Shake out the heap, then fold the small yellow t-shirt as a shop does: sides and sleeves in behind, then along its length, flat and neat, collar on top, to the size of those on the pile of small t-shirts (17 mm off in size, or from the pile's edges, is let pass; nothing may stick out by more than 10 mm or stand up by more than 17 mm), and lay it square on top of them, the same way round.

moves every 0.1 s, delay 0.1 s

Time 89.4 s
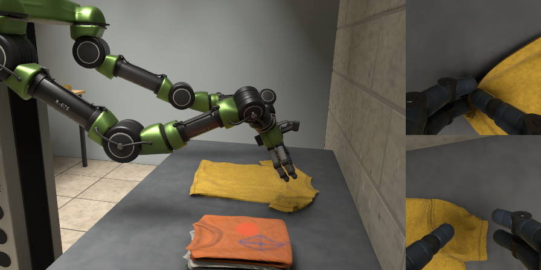C515 R559585475545588484469498405038t500472646i512527647m488527647e446564470 L577610582537593500465513407000t500505642i512494645m488493645e476550591

R476492464504497508500
R480495470503498507500
R484496476503499505500
R490498485
R494498492501499502500
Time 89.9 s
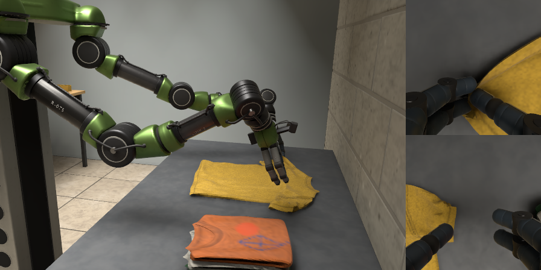C515 R552583464537592489472500404039t500471646i512527647m488528647e445563464 L577610582537593500465513407000t500505642i512494645m488493645e476550591

hold
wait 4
R499500500
hold
R500500500
hold
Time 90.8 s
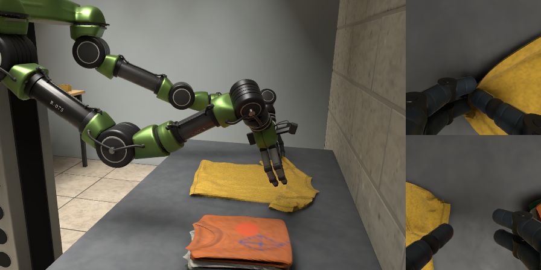C515 R550583462536593490472500404039t500471646i512527647m488528647e446563463 L577610582537593500465513407000t500505642i512494645m488493645e476550591

hold
hold
L497495497
L497491495
L497486492501499499500
L497482489502498499500
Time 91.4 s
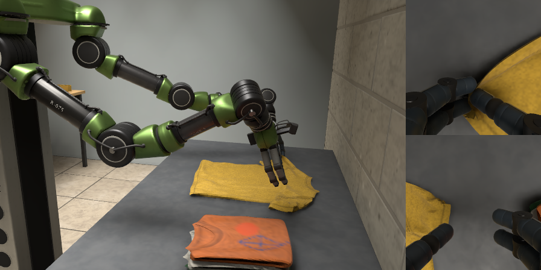C515 R551583462536593490472500404039t500471646i512527647m488528647e446563463 L577609581537593500466513407000t500505642i512494645m488493645e475550590

L496478485502497499500
L496475481502497499500
L495475478502497499500
L495476475503497499500
L495477474503496499500
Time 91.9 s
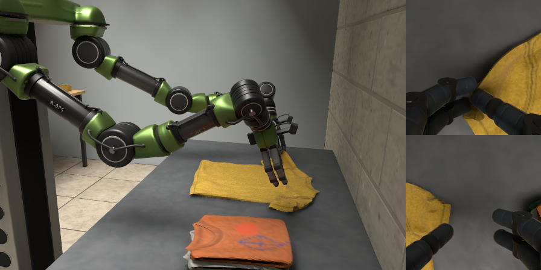C515 R551583462536593490472500404039t500471646i512527647m488528647e446563463 L576601576538593503469516406000t500505642i512494645m488493645e473554587

L495479471503496499500
L495482470503496498500
L495485469504496498500
L495487469504495498500
L495488467504495498500
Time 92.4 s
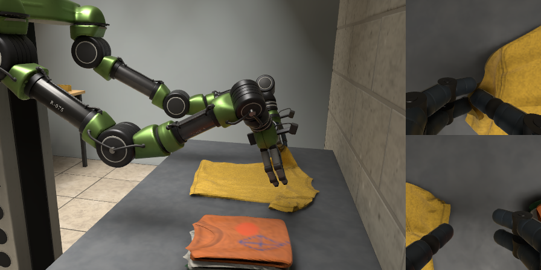C515 R551583462536593490472500404039t500471646i512527647m488528647e446563463 L574594565539592509474521406000t500505642i512494645m488493645e472557580

L495491466504495498500
L495493466504495498500
L495496466504495498500
L495499466504495498500
L494503466504495498500
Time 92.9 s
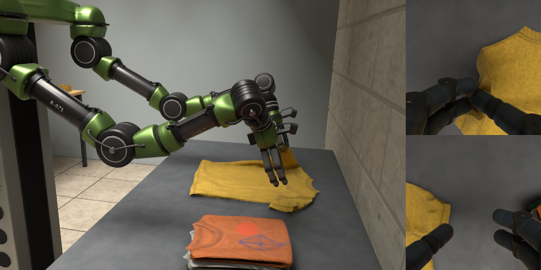C515 R551583462536593490472500404039t500471646i512527647m488528647e446563463 L573590552541590517481526405000t500505642i512494645m488493645e471558572

L495505466504495498500
L495507467504495498500
L495508468504495498500
L495511468504496498500
L495514469503496498500
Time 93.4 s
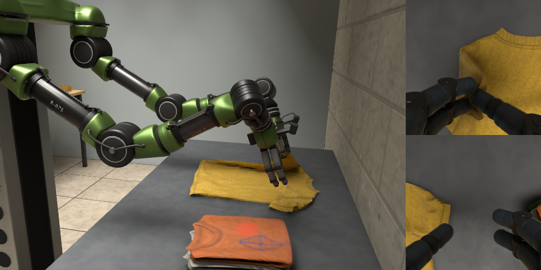C515 R551583462536593490472500404039t500471646i512527647m488528647e446563463 L572593540541588525488532406000t500505642i512494645m488493645e469558563

L495517471503496498500
L495519473503496498500
L496521475503496498500
L496522477503497498500
L497522480502497498500
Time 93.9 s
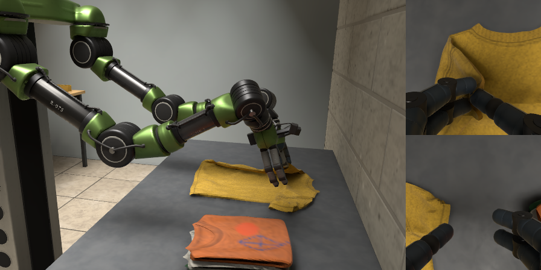C515 R551583462536593490472500404039t500471646i512527647m488528647e446563463 L570599528541586531494537407000t500505642i512494645m488493645e467557556

L497521483502498499500
L497518488
L497514491501499499500
hold
L498504498
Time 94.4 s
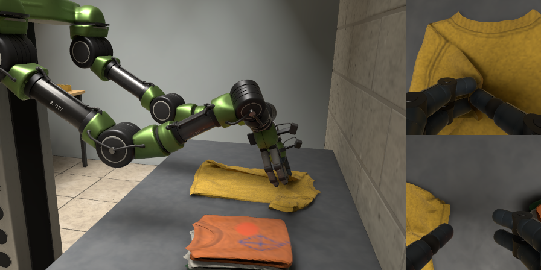C515 R551583462536593490472500404039t500471646i512527647m488528647e446563463 L570607522541584535497539408000t500505642i512494645m488493645e466556552

hold
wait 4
L499499501
L499499502
hold
hold
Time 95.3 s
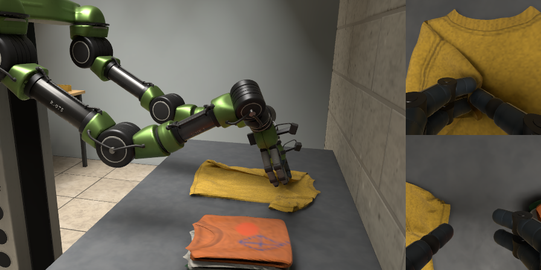C515 R551583462536593490472500404039t500471646i512527647m488528647e446563463 L570609521542584535498539408000t500505642i512494645m488493645e466556552

hold
L498500499
L498501497
L498502495
L498502495
L498501496
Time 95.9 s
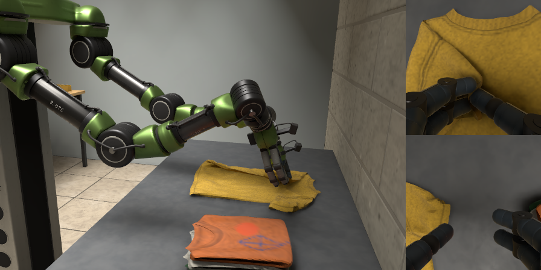C515 R551583462536593490472500404039t500471646i512527647m488528647e446563463 L570609521542584535498539408000t500505642i512494645m488493645e466555551

L498500498
hold
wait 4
L498498500t500491496i500507497m500508497
L498497501t500501501i500499500m500500499
Lt500510503i500492502m500493502
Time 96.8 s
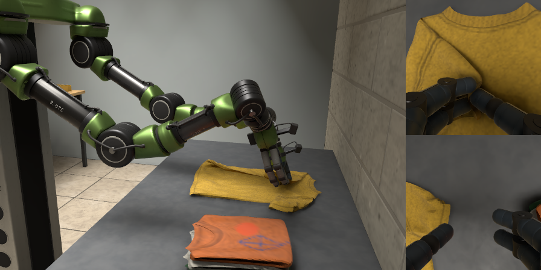C515 R551583462536593490472500404039t500471646i512527647m488528647e446563463 L569610520542584535498539408000t500506643i512494645m488493645e466555551

L499497501t500512503i500490502m500491502
L499497501
L499496500t500507501i500493501m500493501
Li500496500m500496500
hold
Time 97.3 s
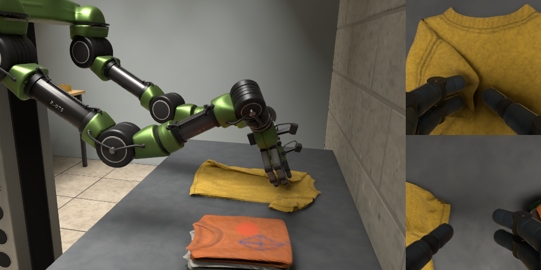C515 R551583462536593490472500404039t500471646i512527647m488528647e446563463 L569609520542584535498539408018t500518646i512483647m488483647e466555551

L498498501
hold
hold
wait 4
L498494497t500501500i500499500m500499500
L496489494t500502500i500497500m500498500
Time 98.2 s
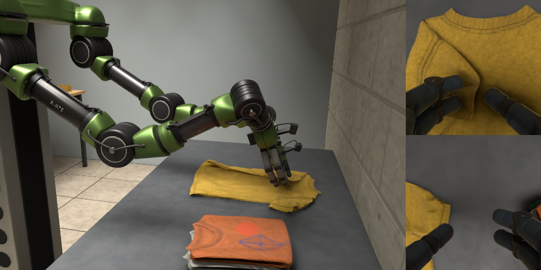C515 R551583462536593490472500404039t500471646i512527647m488528647e446563463 L569609520542584535498539408021t500520646i512482647m488481647e466555551

L495482489i500498500m500498500
Rt500501500i500499500m500499500 L493477489t500502500i500498500m500498500
R499500502499502501500 L491473494498500501500
R500502504498503502500 L488473502496501501500
R503506509498504504500t500504499i500496499m500497499 L484474513494502501500
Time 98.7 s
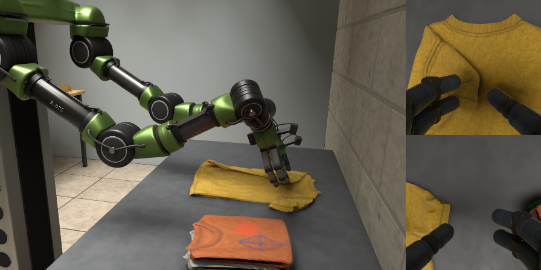C515 R551584462535593489472500404038t500472646i512527647m488527647e446563463 L567601516542584534498538408026t500522646i512479647m488479647e466555549

R505510513497504505500t500503500i500497500m500497500 L481477522493503502500t500501500i500499500m500499500
R507514517497505505500t500504499i500496499m500497499 L478478531492503502500
R508517519497505505500t500502500i500498500m500497500 L474480536492504502500
R508518519497505505500t500503500i500497500 L472482541492504502500
R507518520497505505500t500506499i500495499m500496499 L470484542492504502500
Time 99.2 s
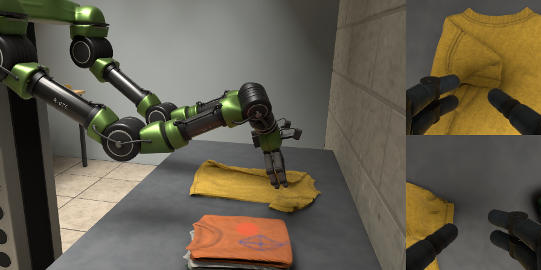C515 R553589467528595484466494406030t500476645i512523646m488523646e448560467 L560593525541588524493529405028t500523646i512478647m488478647e461565556

R506516517497505505500t500501500i500499500m500499500 L470486541492503502500
R504515515497504504500t500504499i500496499m500496499 L470488540492502502500t500501500i500499500m500499500
R503512512t500500501i500500501m500501500 L471490537493501502500
R501511509499502501500t500503500i500497500m500498500 L471491535494501501500i500499500
R500509508t500498501i500501501m500500501 L471492533494500501500
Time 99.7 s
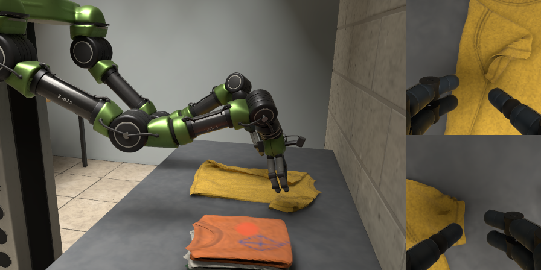C515 R556595473522595479461489408023t500480645i512519646m488521646e451556472 L549588540540591513489518402030t500524646i512477647m488477647e455576567

R500509507t500499500i500501500 L471492533495500501500
R500508507 L471492533495499501500
R500508506m500499500 L470492532495500501500t500501500i500499500m500499500
R500507506 L469494532495500502500
R500507505i500499500 L469494532494500502500
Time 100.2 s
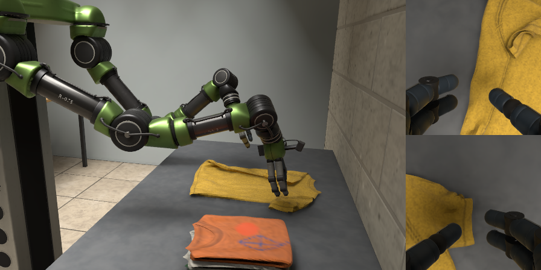C515 R556599476521595479461489409023t500479645i512520647m488520646e451555473 L538585553540592506489511401031t500525646i512477647m488477647e449582575

R499506504t500503499i500497499m500498499 L468495532494499502500
R499506503t500499500i500499500m500501500 L468496532495499501500
R499505503t500502500i500498500m500498500 L469496529495500501500
Rt500505499i500496499m500496499 L472497526496500501500i500499500m500499500
R499502501m500495499 L477498521496500501500
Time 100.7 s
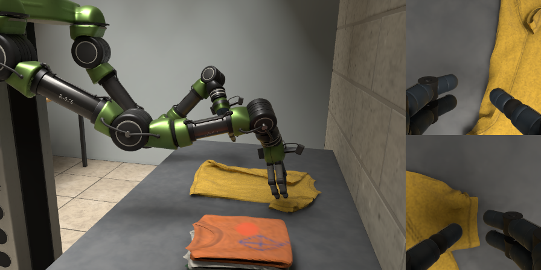C515 R557601477521595479461489409020t500481645i512518646m488519646e451556474 L526584565538592499489503401032t500525646i512476647m488476647e442588583

Rt500498501i500502501m500501501 L483499516
Ri500503501 L489499509
L494499505
Rm500501500 L497499501
hold
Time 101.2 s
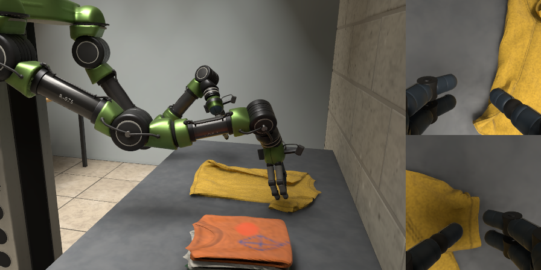C515 R557602478521595479461489409021t500480646i512518647m488518647e451555474 L521584570538593496489500401033t500525646i512475647m488476647e438590586

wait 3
L499499499
hold
hold
R498500500 L503499497500501500500i500501500m500501500
R498501500 L507500496500502501500t500498500
R498503500501499500500 L514501493500504501500t500499500i500502500m500502500
R499504500 L519502491500505502500t500497500i500503500m500503500
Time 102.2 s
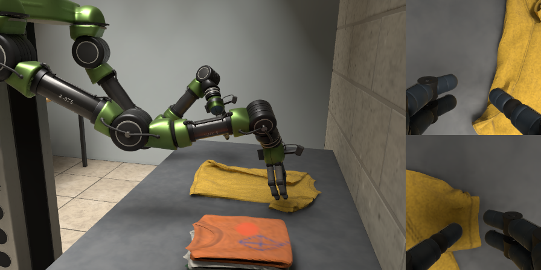C515 R556602478521595479461489409021t500480646i512518647m488518647e451556474 L522584570537593496488500401031t500524646i512476647m488476647e439590586

R499506500 L524503489501507502500t500496499i500503499m500504499
R499506500502500499500 L527503487501508503500t500497500i500504500m500503500
R499507500 L529505486501509503500t500496499i500503499m500503499
R498507500502500499500 L530506484501509503500t500498500i500502500m500503500
R498506500502499499500 L529507484501509503500t500497499i500502499
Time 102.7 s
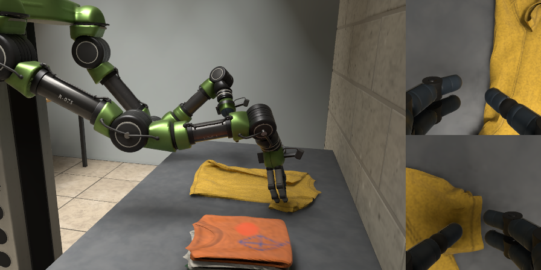C515 R557605478522596481461491408021t500480646i512518647m488518647e451556474 L532586565533594493478501402022t500520645i512481646m488481646e447584585

R498506500 L529507484501509502500t500494498i500505499m500505499
R499506500 L528508484500510502500t500499500i500500501m500501500
R499506500502500499500 L528509484500510502500t500495499i500503500m500504499
R499506500 L527510484501510503500t500500502i500501501m500502501
R498505499 L527510483501509503500t500499500i500502500m500502500
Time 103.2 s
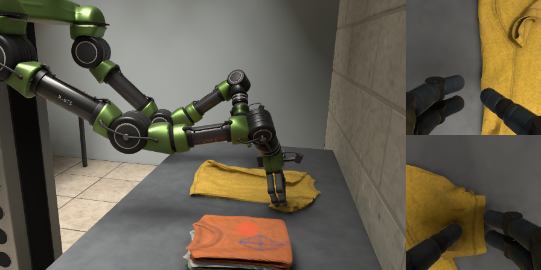C515 R557608478523596483462493408021t500480646i512518647m488518647e450557473 L544589559528596490466500406014t500515644i512483646m488485646e456576582

R498505499 L526511483501509503500t500492497i500508498m500507498
R498505499 L526512482501509503500t500497500i500505500m500503500
R498505500 L525514482502510503500t500498500i500502500m500502500
R498505500 L523515482502510503500t500502502i500500501m500500501
R498505500 L521515483502509502500t500499500i500501500m500501500
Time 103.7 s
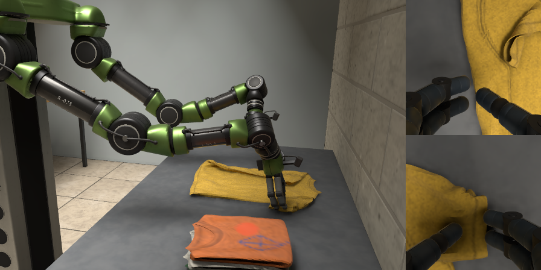C515 R557610478523596484462494408021t500480646i512518647m488518647e450558473 L554594552522597489454500411005t500511644i512489646m488489646e466565579

R499504500 L518514484501508502500t500494498i500505498m500505498
L514511487501506501500t500499500i500501500m500501500
R499501500 L510508490501505501500t500496499i500504499m500503499
R498501499 L505505494t500502501i500499501m500499501
Lt500497499i500503499m500503499
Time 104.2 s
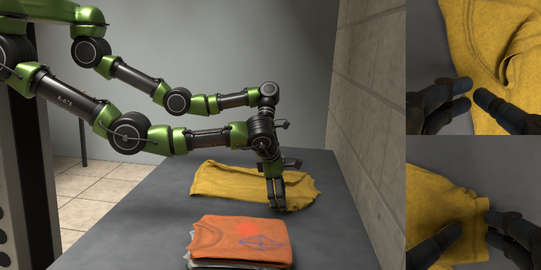C515 R557612478523596484462494408021t500480645i512518647m488518647e450558473 L561600547518598489446500416000t500508644i512492645m488492645e474553576

Lt500502501i500499501m500499501
Lt500498499i500502499m500502499
Lt500503502i500498501m500498501
Li500499501
Rt500502500i500498500m500498500
Rt500505498i500496499m500497499
Rt500509497i500493498m500493498
Rt500511496i500491497m500491497
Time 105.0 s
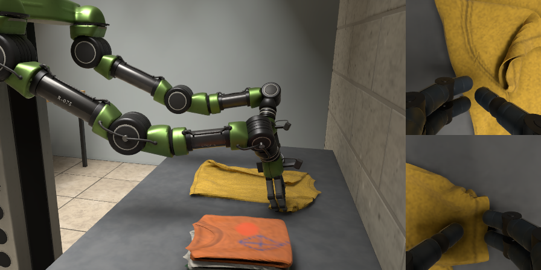C515 R557612478523596484462494408017t500482645i512517646m488517646e450558473 L562600546518598489445500416002t500510646i512491647m488491646e475551575

Rt500510496i500491497m500491497
Rt500511496i500490497m500490497
Rt500505499i500495499m500495499
Rt500500501i500500501m500499501
Rt500501500i500499500m500498500
Rt500502500i500498500
